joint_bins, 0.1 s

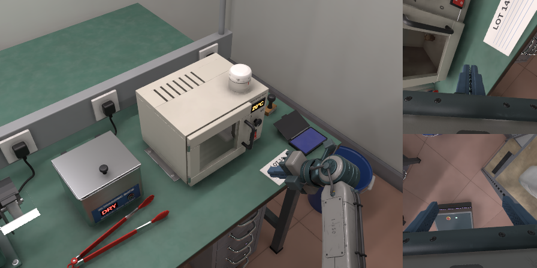R joints 48 0 68 0 -115 0, 726 -239 979, 0 0 -100, 0 -100 0, 110. L joints 2 14 102 -26 -73 -21, 559 450 838, 48 59 -65, -22 -64 -74, 1. Torso joints 811. Camera -107 588 1652, 69 6 -72, 10 -100 1

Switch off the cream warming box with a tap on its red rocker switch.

128 128 128 128 128 128 255 138 126 116 130 126 155 0 128
